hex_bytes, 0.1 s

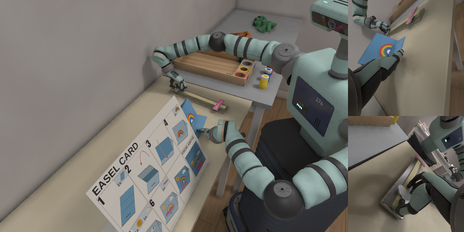R 18 718 1047, 0 100 0, 83 0 -56, 21, tips 14 16 90, 14 63 91, 5 37 62. L 146 747 679, -1 100 0, 41 0 -91, 25, tips 46 -87 62, 22 -121 82, 3 -129 86. Base. Camera 737, 0 65 76, 100 0 0

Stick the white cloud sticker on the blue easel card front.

800800800800800800ECE80682B8008077D5801800800800800800800800800800E07800800800800800800800800800800800800
